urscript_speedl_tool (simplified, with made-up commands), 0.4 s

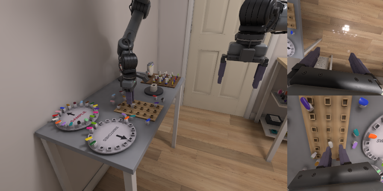R -77 411 720, -2 100 -2, -20 -2 -98, 26. L 308 212 488, 0 100 0, 92 0 -40, 94. Base. Camera 477, -1 47 88, 100 2 0

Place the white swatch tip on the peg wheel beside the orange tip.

right: speedl(in_tool([0.010, -0.033, 0.001, 0.05, 0.04, 0.09]), a=5)
right: rq_move(184)
left: speedl(in_tool([0.000, 0.000, 0.000, 0.00, 0.00, 0.00]), a=5)
left: rq_move(0)
set_base([0.000, 0.000, 0.000])
